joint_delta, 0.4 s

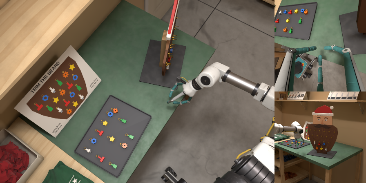R joints -2 70 -12 99 -88 59 -83, 471 -339 92, 29 43 -86, 2 -90 -44, 33, tips 0 -23 199, 20 11 199, -20 11 200. Torso joints 500. Base. Camera 195 87 1415, 31 -23 -93, -66 -75 -3

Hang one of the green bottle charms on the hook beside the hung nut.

R652391385574330606749501t500500500i500500500m500501499 B500500500
